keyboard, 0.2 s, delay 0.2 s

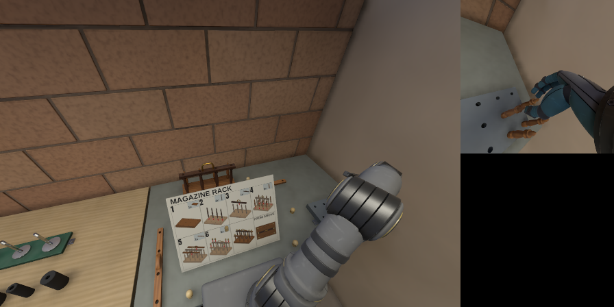R 543 524 430, 3 100 4, 69 -5 73, 27, tips 12 19 105, 20 59 105, 6 59 105. Base. Camera 720, 0 61 79, 100 0 0

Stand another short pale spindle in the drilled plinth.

-
